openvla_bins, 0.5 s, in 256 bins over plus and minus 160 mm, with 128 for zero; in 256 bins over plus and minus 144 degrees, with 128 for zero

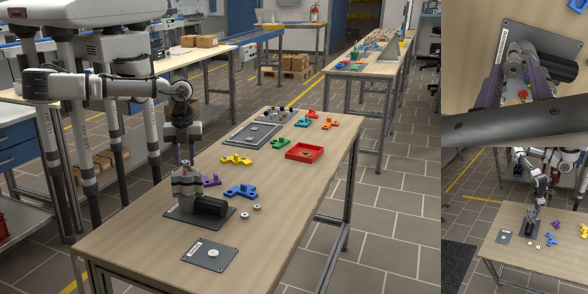R -107 44 1153, 3 92 38, 100 -4 1, 31. Base. Camera 628, -4 -92 -39

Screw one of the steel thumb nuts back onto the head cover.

129 128 129 126 75 106 72 128 128 128
